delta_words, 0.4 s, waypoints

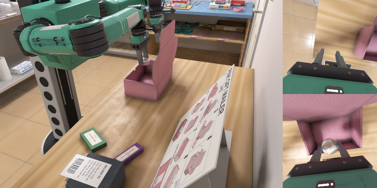R -1 434 985, 13 99 -5, -38 0 -92, 54. L 89 423 1242, 13 99 -5, -38 0 -93, 40. Base. Camera 567, -1 54 84, 100 3 0

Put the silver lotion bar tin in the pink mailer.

R right 1 down 58 near 1 close 3 L right 0 B500500500
